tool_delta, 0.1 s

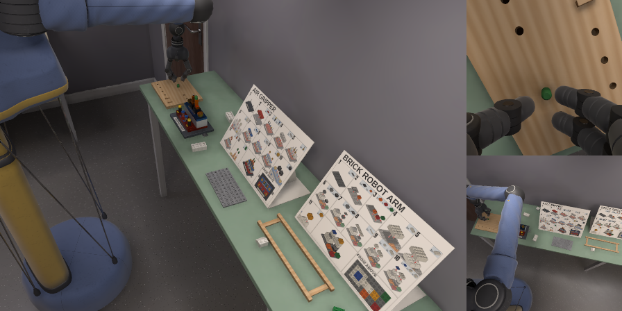R -256 932 1718, -3 100 -1, -100 -3 1, 19, tips 0 -22 177, 15 20 178, -15 20 178. Base. Camera 1004, 2 65 76, 100 -4 0

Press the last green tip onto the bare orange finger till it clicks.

R495501505500499506499t500500500i500500500m500500500 B500500500
